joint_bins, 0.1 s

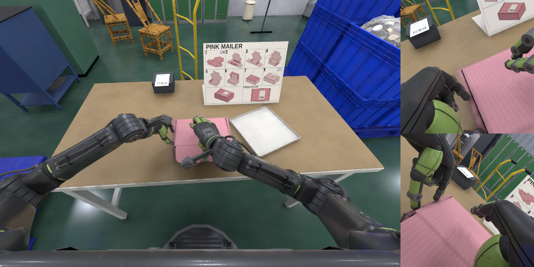R joints 34 25 -62 123 0 -76 51, 442 7 905, 33 14 -93, 87 34 36, 96, tips 16 -35 110, 21 116 119, 4 118 118, -13 119 114, -28 113 96. L joints 40 45 -53 117 34 -68 69, 477 117 888, 1 -35 -94, -100 -3 0, 31, tips 16 -14 124, 15 -76 125, 7 -44 73, -10 -40 64, -22 -39 59. Torso joints 431. Base. Head 0 52. Camera 95 1 1393, 62 0 -79, 0 -100 0

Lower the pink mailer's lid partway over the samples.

136 125 132 130 145 116 122 255 128 128 128 128 128 128 128 128 128 128 128 128 128 128 128 128 128 128 128 128 128 128 93 128 128 128 128 128 128 128 128 128 128 128 128 128 128 128 128 128 128 128 128 128
